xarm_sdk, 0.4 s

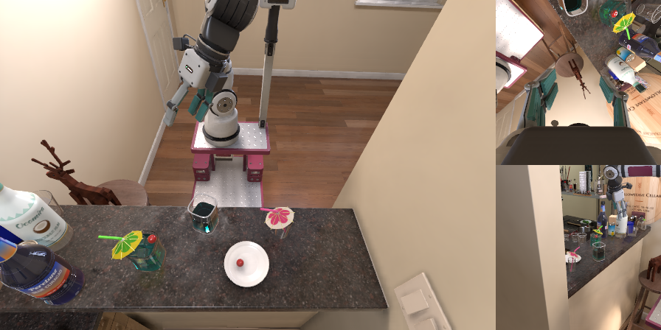R 607 -41 310, 6 -46 -89, 78 -53 33, 75. Camera 1053 86 634, -67 3 -74, 1 100 4
arm.set_servo_cartesian([607.3, -41.5, 310.4, 159.8, 18.9, 49.1])
arm.set_gripper_position(528)

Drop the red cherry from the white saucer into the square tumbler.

arm.set_servo_cartesian([645.3, -27.2, 289.3, 162.7, 5.5, 44.5])
